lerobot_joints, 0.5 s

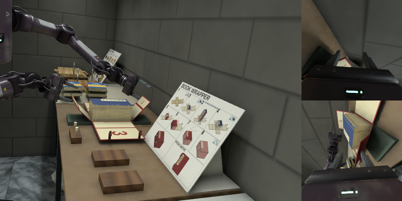R joints 1 27 -61 124 20 -33 -81, 402 97 141, 71 62 -34, -25 -22 -94, 56. L joints 79 50 -115 70 14 1 3, 750 275 136, 86 -37 -34, 31 -14 94, 70. Torso joints 742. Base. Camera 650 -1186 457, 9 97 -24, 99 -6 11
{"right_j1.pos": 0.6, "right_j2.pos": 26.8, "right_j3.pos": -61.4, "right_j4.pos": 123.6, "right_j5.pos": 19.7, "right_j6.pos": -33.5, "right_j7.pos": -80.6, "right_grip.pos": 51, "left_j1.pos": 78.8, "left_j2.pos": 49.7, "left_j3.pos": -114.9, "left_j4.pos": 70.0, "left_j5.pos": 14.0, "left_j6.pos": 1.5, "left_j7.pos": 3.3, "left_grip.pos": 64, "t1.pos": 741.9, "forward.pos": 0.0, "left.pos": 0.0, "turn_left.pos": 0.0}

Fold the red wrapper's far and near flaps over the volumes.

{"right_j1.pos": 11.2, "right_j2.pos": 19.0, "right_j3.pos": -54.1, "right_j4.pos": 116.4, "right_j5.pos": 5.8, "right_j6.pos": -40.1, "right_j7.pos": -70.5, "right_grip.pos": 51, "left_j1.pos": 85.7, "left_j2.pos": 62.9, "left_j3.pos": -117.1, "left_j4.pos": 94.2, "left_j5.pos": 11.2, "left_j6.pos": -8.1, "left_j7.pos": -1.8, "left_grip.pos": 64, "t1.pos": 742.1, "forward.pos": -0.1, "left.pos": -0.1, "turn_left.pos": 0.0}
